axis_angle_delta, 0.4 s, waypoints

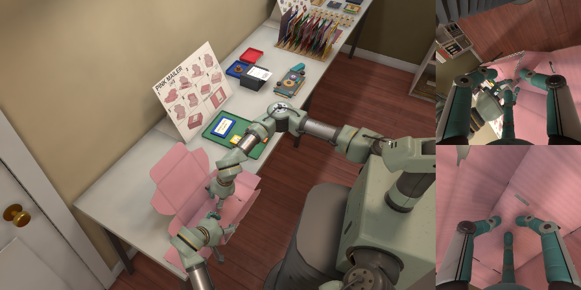R 533 -54 19, 17 -2 -99, -98 10 -17, 29, tips 0 -23 147, 19 12 146, -19 11 146. L 462 78 85, -17 -70 -70, 16 68 -72, 45, tips 0 31 147, 26 -15 147, -26 -15 147. Base. Camera 270 568 1105, 26 -61 -75, -92 -39 0

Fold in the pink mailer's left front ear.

right position: -0.2 -0.1 -1.7; rotation: -0.12 0.66 0.74 0.1; gripper: 5.0; thumb: 0.0 0.0 0.0; index: 1.0 0.5 0.6; middle: -1.5 1.3 0.5
left position: -3.3 -1.8 -1.8; rotation: -0.01 0.01 -1.00 8.3; gripper: 4.3; thumb: 0.0 -0.2 -0.1; index: 0.1 0.0 0.0; middle: 0.0 0.0 0.0
base: 0.0 0.0 0.0
